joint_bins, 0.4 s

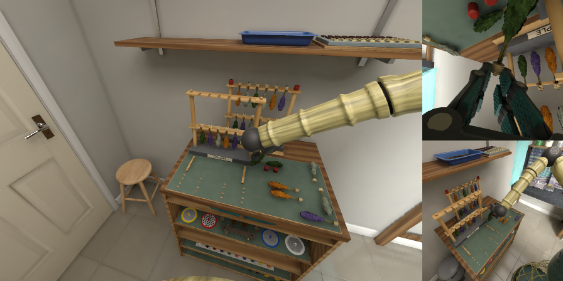R joints 125 23 47 118 -121 -85 155, 769 -140 183, 68 -49 -55, 71 63 32, 16. Torso joints 645. Camera 135 18 648, 78 17 -60, 21 -98 0

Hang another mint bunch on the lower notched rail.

134 104 116 140 91 116 129 32 128
